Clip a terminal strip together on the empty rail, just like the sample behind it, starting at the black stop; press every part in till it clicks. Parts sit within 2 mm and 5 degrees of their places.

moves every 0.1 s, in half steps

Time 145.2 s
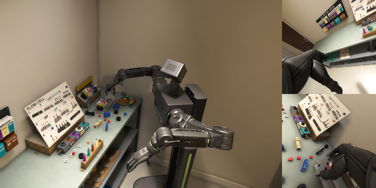C529 R458745677501600499401500489026t512512605i513563605m506537553r492534548l482534544e550702709 L516709452500600500598500521081t513510603i518411604m503410605r489410602l476412586e612673467

R446522632502552500500
R447538630502550500500
R450554624502548500500
R455574611503544503500
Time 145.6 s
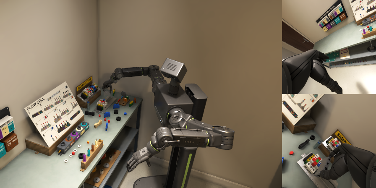C529 R450750697501600499401501516026t512512605i513563605m506537553r492534548l482534544e546702709 L516709452500600500598500521081t513510603i518411604m503410605r489410602l476412586e612672467

R463594594503538503500
R472608572503528503500t502520496r500501499l500501499
R484616546504518501500
R492608525502510500500
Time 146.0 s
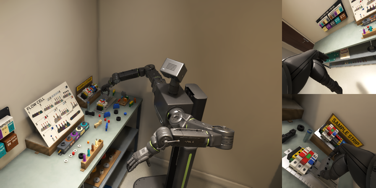C529 R444768711500600499406500534025t513512604i513563605m506537553r492535547l482534543e539701708 L516709452500600500598500521081t513510603i518411604m503410605r489410602l476412586e612672467

R497588512
R501562504
Rr499501499l500501500
hold
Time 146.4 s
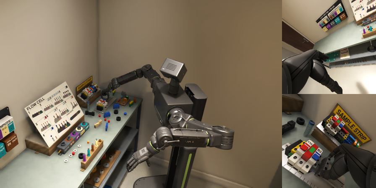C529 R444778711500600499406500535025t513512604i513563605m506537553r492535547l482535543e534701707 L516709452500600500598500521081t513510603i518411604m503410605r489410602l476412586e612672467

R502504500
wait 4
R502498498
hold
hold
hold
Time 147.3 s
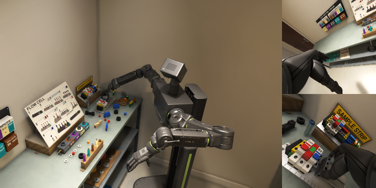C529 R444778711500600500406500535025t513512604i513563605m506537553r491536547l482536543e533702706 L516709452500600500598500521081t513510603i518411604m503410605r489410602l476412586e612672467

R501502494500502502500
R499504487500504502500
R497508485500506502500
R496508483500504502500
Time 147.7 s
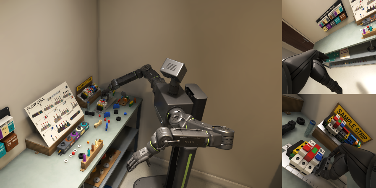C529 R443779710499600499407499537025t513512604i513563605m506537553r491536547l482536543e533702706 L516709452500600500598500521081t513510603i518411604m503410605r489410602l476412586e612672467

R497508485
R499506487
R499508494t503519497
R501510496
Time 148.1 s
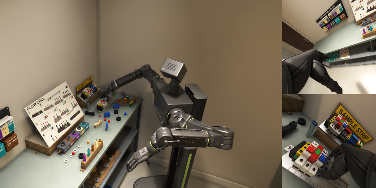C529 R443780708499600499407499538025t512512604i513563605m506537553r491536547l482536543e531702706 L516709452500600500598500521081t513510603i518411604m503410605r489410602l476412586e612672467

R502512498
R502512498
hold
hold
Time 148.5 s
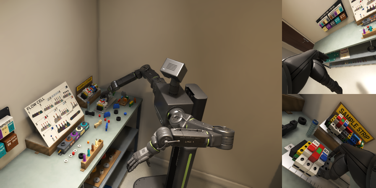C529 R443782708498600499407499538025t512512605i513563605m506537553r491536547l482536543e531702706 L516709451500600500598500521081t513510603i518411604m503410605r489410602l476412586e612672467

hold
R500508500
hold
hold
R502514500t505530492i503472491m500500501r500500501
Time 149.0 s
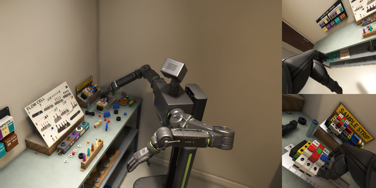C529 R443782708498600499407498538025t512512605i513563605m506537553r491536547l482536543e530702706 L517709451500600500598500521081t513510603i518411604m503410605r489410602l476412586e612672467

R502520502t507541484i506461482
R503526503t507542483
R503530505t508543483i507459481m500500499
R505532505t506543483i507459481r500500499
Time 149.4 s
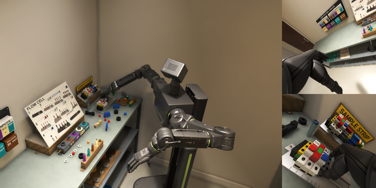C529 R443782707497600500407498537024t511514604i512564605m506537553r491536548l482536543e530702706 L517709451500600500598500521081t513510603i518411604m503410605r489410602l476412586e612672467

R503534507
hold
hold
hold
R501520506
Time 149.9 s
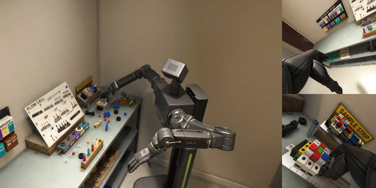C529 R443782707497600500407497538024t511515604i512565605m506537552r491536547l482536543e530702705 L518709451500600500598500521081t513510603i518411604m503410605r489410602l476412586e612672467

R499508506t504532489i505466488
R499502506t501511498i501487498
R499498504t499500500i500501500
R500498502t499499500i499502500
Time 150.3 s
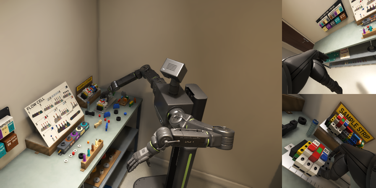C529 R443782708498600499407499538027t511512604i513565605m506537552r491536547l482536543e531702706 L516709451500600500598500521081t513510603i518411604m503410605r489410602l476412586e612672467

Ri499503500
Rt500499500i500503500
Rt500495499i500506500m500500502r500499501l500499501
Rt501492499i500507500m500500505r500498503l501498504
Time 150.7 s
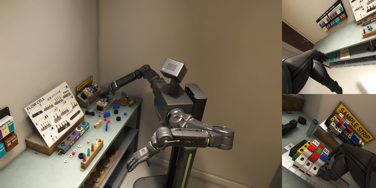C529 R443782708499600499407499538032t511509604i512570605m506537553r491535547l481535543e531702706 L516709452500600500598500521081t513510603i518411604m503410605r489410602l476412586e612672467

Rt501494500i500504500r500499505l500499503
Rt501498500i500501500m500500505l501499504
R505492503t501501501m500500505r500500502l500499503
R510480510502502500500t501502500r500500502l501499503
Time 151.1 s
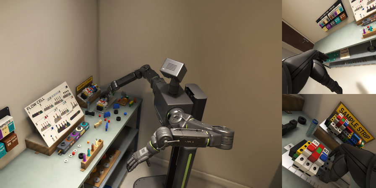C529 R443782708499600499407499538037t512505604i512573605m506537560r491534552l482533548e531702706 L516709452500600500598500521081t513510603i518411604m503410605r489410602l476412586e612672467

R523468528502504498500m500499503
R541464548504506499500t500501500r500500502e553502512
R558466570507508497500t500497500i500503500r500500502l500500501e567504513
R573472588507510495500e575506512
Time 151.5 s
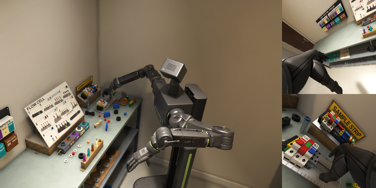C529 R449776716499600502409499541037t512505604i512574605m506536562r491534554l482533549e538702708 L516709452500600500598500521081t513510603i518411604m503410605r489410602l476412586e612672467

R581478598507512495500t500498500
R585486605507514495500r500500501
R587490607510514494500
R587494607510514494500
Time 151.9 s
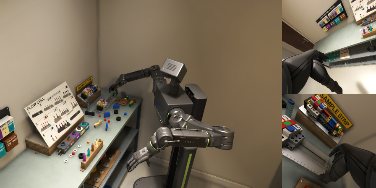C529 R462774733503600506412499547039t512504604i512575605m506536562r491534555l482533550e549702709 L516709452500600500598500521081t513510603i518411604m503410605r489410602l476412586e612672467

R587496607510514494500
R587498607510514494500
R583500604510514494500e533500499
R577502597507514495500e525502499
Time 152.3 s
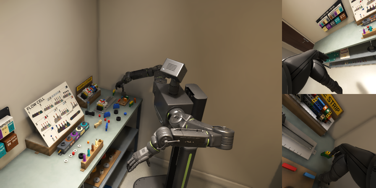C529 R476774750507599511416500554039t512504604i512575605m506536562r491534555l482533550e556701709 L516709452500600500598500521081t513510603i518411604m503410605r489410602l476412586e612672467

R564506580507512495500e516504500
R550510560
R532512540505506497500
R518506522
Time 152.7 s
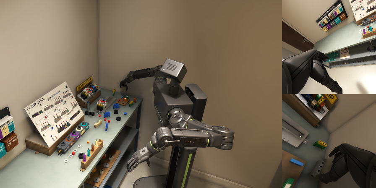C529 R483775759509599513418500557039t512504604i512575605m506536562r491534555l482533550e559702709 L516709452500600500598500521081t513510603i518411604m503410605r489410602l476412586e612673467

hold
hold
hold
R500500498
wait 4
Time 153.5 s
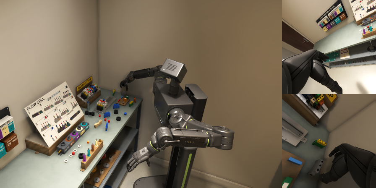C529 R484776761509599513419500558039t512504604i512575605m506536562r491534555l482533550e559702709 L516709452500600500598500521081t513510603i518411604m503410605r489410602l476412586e612673467

hold
R500506498
R500514498
R500524498498500500500
R500532498
